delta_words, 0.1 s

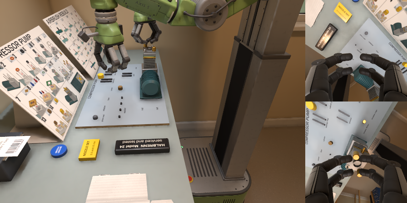R -26 275 887, 6 99 -10, 87 0 50, 14, tips 19 -15 131, 18 15 131, -18 15 131, -18 -14 130. L -131 272 602, 0 100 0, -69 0 73, 15, tips 19 15 131, 18 -16 131, -18 -15 130, -18 15 130. Base. Camera 1278, 0 55 84, 100 0 0

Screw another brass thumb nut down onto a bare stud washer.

R right 7 down 1 away 6 ccw 29 open 1t500500500i500500500m500500500r500500500 L right 0t500500500i500500500m500501500r500500500
